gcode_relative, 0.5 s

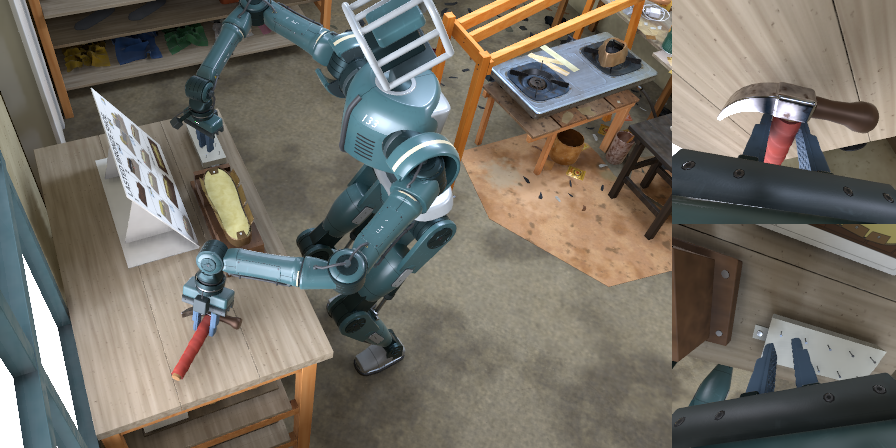R 446 -307 67, -1 0 -100, 50 -86 -1, 20. L 625 274 50, 24 24 -94, -72 69 -1, 30. Base. Camera 763 1140 1476, -30 -57 -77, -91 40 7

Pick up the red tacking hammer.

T2 G91 G1 X-27.6 Y-4.7 Z0.8 A-0.2 B0.5 C31.2 S0.1
